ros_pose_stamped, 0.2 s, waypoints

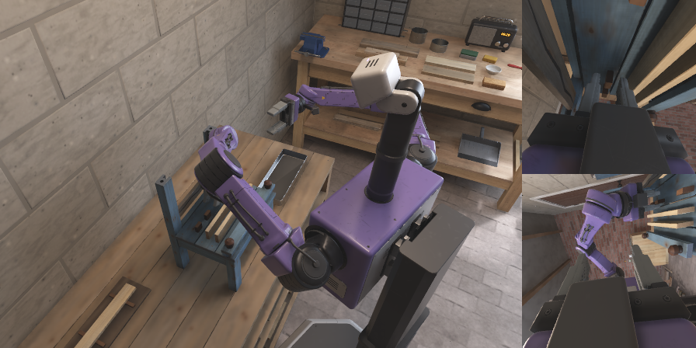R 528 -127 410, -10 100 0, 0 0 -100, 66. L 520 162 247, -17 47 -87, -94 -35 0, 28. Base. Camera -212 657 1196, 51 -51 -69, -70 -71 0
right_pose: {position: {x: 0.5283, y: -0.1271, z: 0.4100}, orientation: {x: -0.705, y: -0.036, z: 0.034, w: 0.708}}
right_gripper: {position: 0.0664}
left_pose: {position: {x: 0.5201, y: 0.1617, z: 0.2468}, orientation: {x: -0.793, y: 0.553, z: 0.209, w: 0.148}}
left_gripper: {position: 0.0279}
base: {forward: 0.0000, left: 0.0000, turn_left: 0.000}

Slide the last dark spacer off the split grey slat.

right_pose: {position: {x: 0.5281, y: -0.1257, z: 0.4104}, orientation: {x: -0.707, y: -0.033, z: 0.031, w: 0.706}}
left_pose: {position: {x: 0.5309, y: 0.1552, z: 0.2716}, orientation: {x: -0.810, y: 0.565, z: 0.132, w: 0.092}}
base: {forward: -0.0002, left: 0.0000, turn_left: 0.000}
